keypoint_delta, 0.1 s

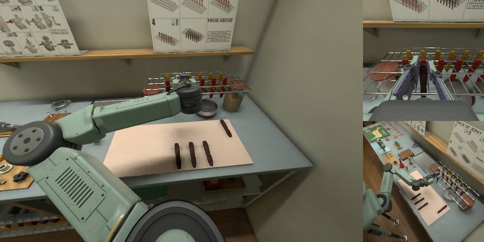R -3 245 535, -11 22 97, 99 0 11, 19. Base. Head -6 43. Camera 476, 0 68 73, 100 0 0

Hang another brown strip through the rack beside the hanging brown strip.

R501523493509490503491490501 B500500500
